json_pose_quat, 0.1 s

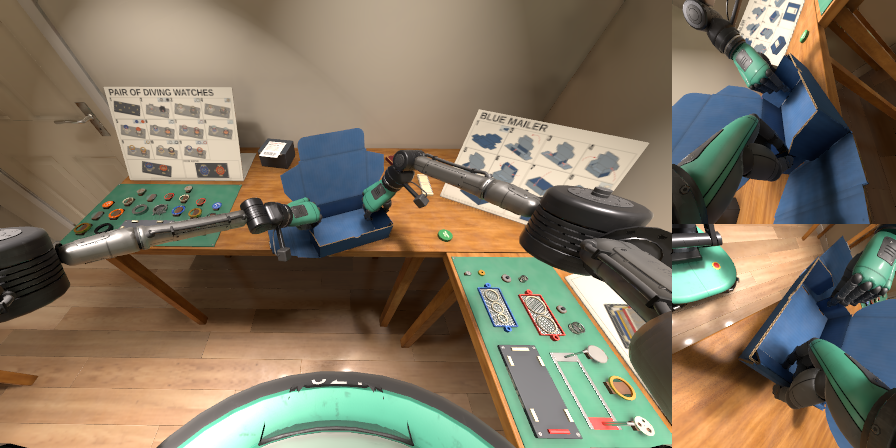R 587 -139 922, 32 -26 -91, -24 91 -34, 12, tips 15 34 125, 15 79 126, 6 44 74, -10 40 66, -22 39 60. L 535 77 926, 42 0 -91, -41 89 -19, 0, tips 16 -42 124, 17 -53 125, 6 -45 63, -10 -43 56, -22 -42 51. Base. Head 0 48. Camera 84 1 1449, 66 0 -75, 0 -100 0
{"right": {"position": [0.587, -0.139, 0.922], "rotation": [0.144, -0.146, 0.966, -0.155], "gripper": 0.012, "thumb": [0.015, 0.034, 0.125], "index": [0.015, 0.079, 0.126], "middle": [0.006, 0.044, 0.074], "ring": [-0.010, 0.040, 0.066], "little": [-0.022, 0.039, 0.060]}, "left": {"position": [0.535, 0.077, 0.926], "rotation": [0.209, -0.225, 0.950, -0.049], "gripper": 0.000, "thumb": [0.016, -0.042, 0.124], "index": [0.017, -0.053, 0.125], "middle": [0.006, -0.045, 0.063], "ring": [-0.010, -0.043, 0.056], "little": [-0.022, -0.042, 0.051]}, "base": [0.000, 0.000, 0.000], "head": [0.001, 0.838]}

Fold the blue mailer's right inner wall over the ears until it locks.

{"right": {"position": [0.588, -0.141, 0.921], "rotation": [0.144, -0.146, 0.966, -0.158], "gripper": 0.000, "thumb": [0.015, 0.040, 0.122], "index": [0.016, 0.070, 0.124], "ring": [-0.010, 0.040, 0.065], "little": [-0.021, 0.039, 0.059]}, "left": {"position": [0.536, 0.077, 0.926], "rotation": [0.208, -0.225, 0.951, -0.049], "thumb": [0.024, -0.066, 0.113], "index": [0.024, -0.024, 0.108], "little": [-0.022, -0.042, 0.050]}}
